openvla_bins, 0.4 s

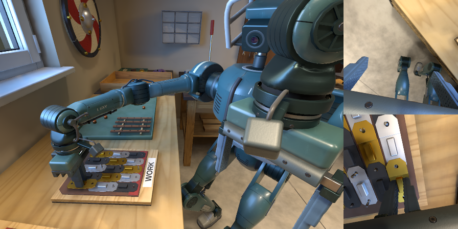R -270 196 502, -1 89 46, -2 46 -89, 11. L 120 107 244, -2 89 46, -58 -39 72, 110. Base. Camera 455, 2 -89 -46

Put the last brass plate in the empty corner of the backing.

128 134 131 128 128 128 0 128 128 128 128 128 128 255 128 128 128
